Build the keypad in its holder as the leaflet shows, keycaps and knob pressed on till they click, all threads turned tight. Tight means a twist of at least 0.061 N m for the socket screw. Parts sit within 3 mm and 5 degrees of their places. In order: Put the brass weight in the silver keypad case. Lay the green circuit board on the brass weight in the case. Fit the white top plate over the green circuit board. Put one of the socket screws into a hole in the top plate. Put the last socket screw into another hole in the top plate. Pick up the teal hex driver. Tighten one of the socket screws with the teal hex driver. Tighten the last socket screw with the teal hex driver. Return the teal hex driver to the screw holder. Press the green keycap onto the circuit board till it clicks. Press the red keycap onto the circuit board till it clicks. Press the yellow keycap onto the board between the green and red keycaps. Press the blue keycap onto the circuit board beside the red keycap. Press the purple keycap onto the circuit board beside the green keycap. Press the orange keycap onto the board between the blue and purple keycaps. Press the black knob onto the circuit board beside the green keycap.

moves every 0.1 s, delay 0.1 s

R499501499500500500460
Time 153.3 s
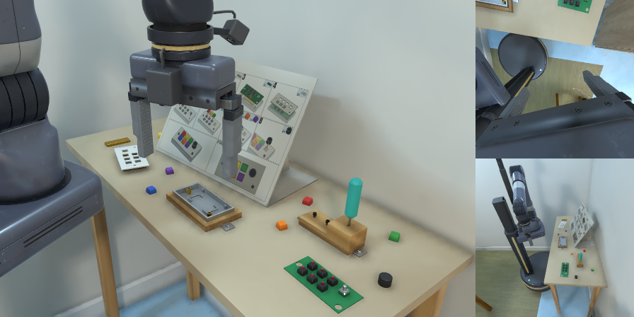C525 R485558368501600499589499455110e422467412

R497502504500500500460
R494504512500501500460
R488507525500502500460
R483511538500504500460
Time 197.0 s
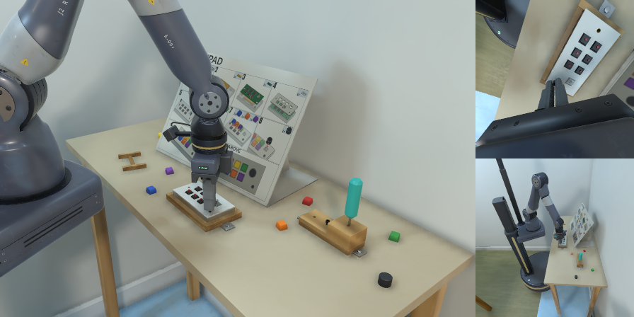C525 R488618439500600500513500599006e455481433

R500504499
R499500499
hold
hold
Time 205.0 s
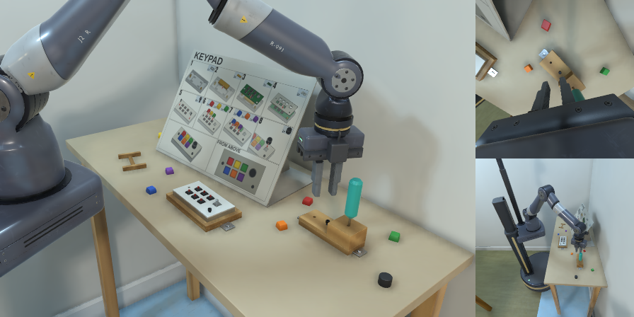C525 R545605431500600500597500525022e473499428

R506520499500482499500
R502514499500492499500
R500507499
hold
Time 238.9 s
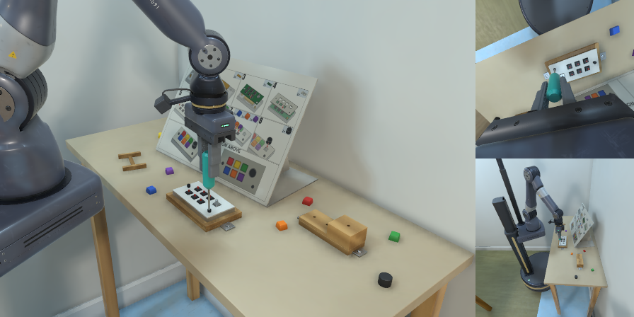C525 R488597439500600500440500580024e438471431

R500500500500451500500
R499500499500446500500
R499500499501445500500
R499500499501446500500
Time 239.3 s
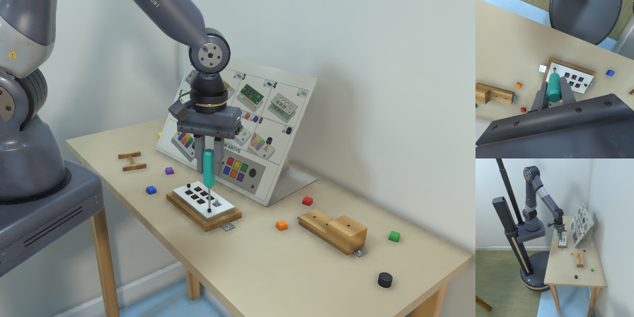C525 R488597439500600500402500519024e437471431

R499501499501445500500
R499501499501446500500
R499500499500445500500
R499500499500445500500
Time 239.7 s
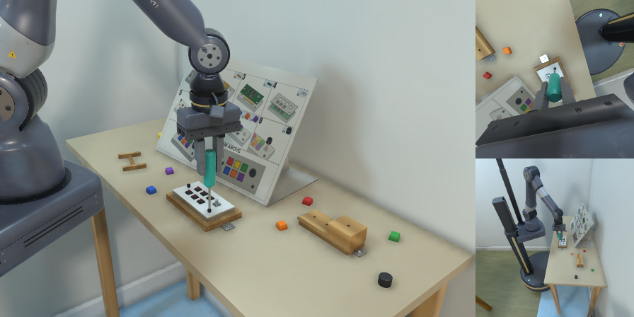C525 R488597439500600500419500441024e437471431

R499500499501445500500
R499501498501446500500
R499500498500445500500
R499500499500445500500
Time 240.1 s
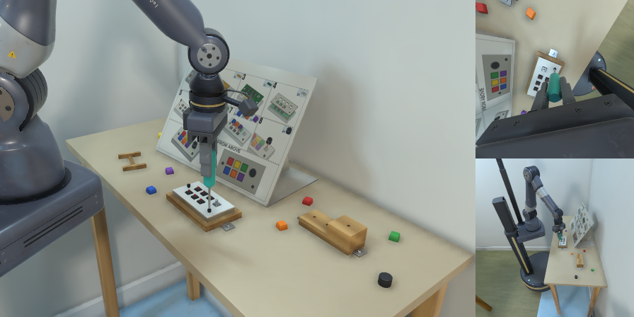C525 R488597438500600500488500401024e437471431

R499500499501445500500
R499501499501446500500
R500501498501445500500
R500500499500445500500
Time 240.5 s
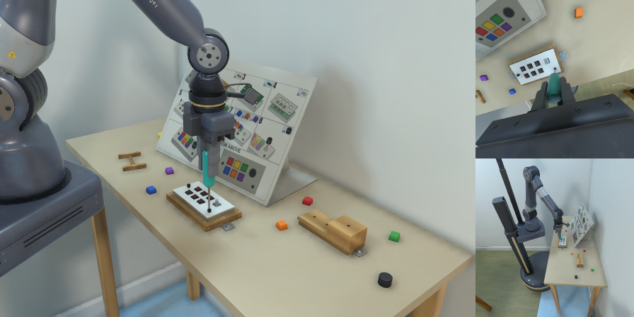C525 R488597438500600500565500424024e437471431

R500500499500445499500
R500500499501445499500
R500500498501446500500
R500500499500445500500
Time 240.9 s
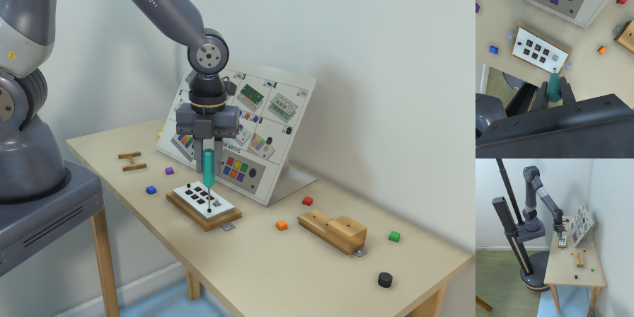C525 R488597438500600500600500496024e437471431

R500501499500445500500
R500501499501445500500
R500500499501447500500
R499500500500457500500
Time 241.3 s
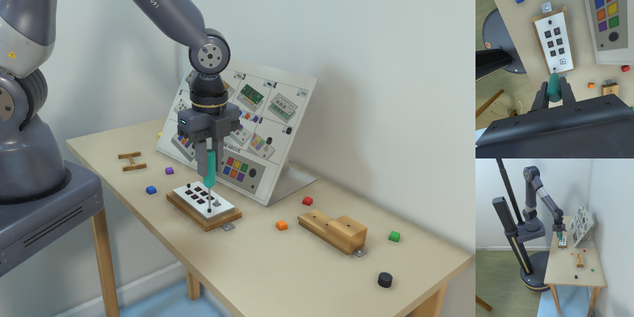C525 R488597438500600500571500571024e437471430

R499500500500469500500
R499500499500483500500
hold
hold
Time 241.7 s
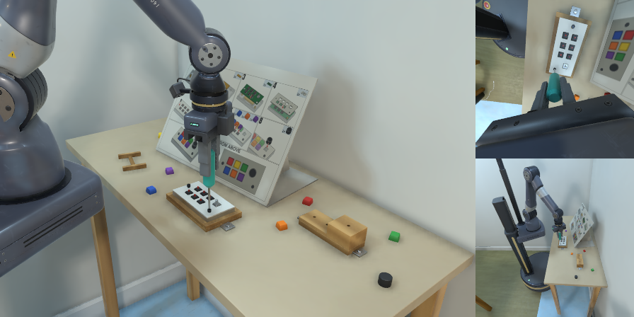C525 R488597438500600500539500592024e437471431

hold
hold
hold
R499501499
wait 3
R499501499
R499502499
R499503499501501500500
